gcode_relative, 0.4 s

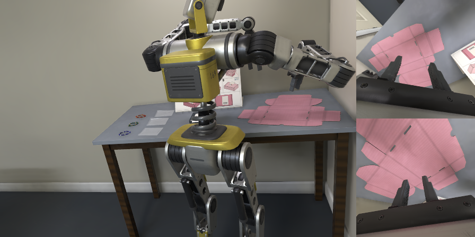R 492 -246 148, 17 29 -94, -87 50 -1, 30. L 428 -78 273, 3 -7 -100, 59 81 -3, 60. Base. Camera -883 -475 571, 77 53 -35, 50 -85 -17

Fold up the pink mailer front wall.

T1 G91 G1 X55.6 Y1.3 Z-65.7 A1.6 B-0.2 C4.8 S30.0
T2 G91 G1 X15.3 Y-17.0 Z-91.2 A-1.6 B-2.3 C-21.6 S60.4
